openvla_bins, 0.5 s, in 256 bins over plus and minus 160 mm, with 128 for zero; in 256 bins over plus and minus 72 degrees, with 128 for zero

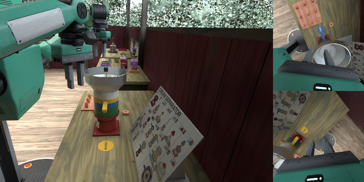R -193 -25 511, -6 93 36, -52 28 -81, 27. L -199 -198 875, -5 93 36, 93 18 -31, 39. Base. Camera 537, 6 -93 -37

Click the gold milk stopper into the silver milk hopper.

128 128 128 128 128 128 63 113 120 159 128 128 128 90 128 128 128
